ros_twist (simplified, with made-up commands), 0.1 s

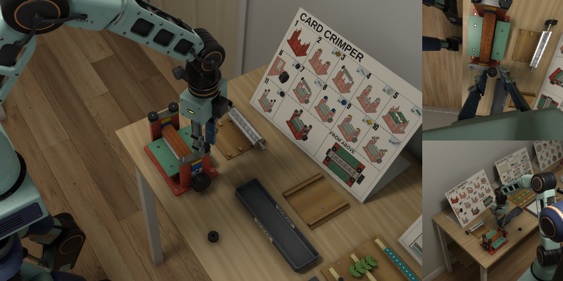R 475 -134 145, 1 -1 -100, 92 39 0, 34. Base. Camera 63 -766 1104, 35 51 -78, 83 -56 1

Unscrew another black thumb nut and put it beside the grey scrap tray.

twist: {linear: {x: 0.005, y: 0.002, z: 0.003}, angular: {x: 0.07, y: -0.04, z: -0.34}}
gripper: {position: 0.039}
cmd_vel: {linear: {x: 0.000, y: 0.000}, angular: {z: 0.00}}
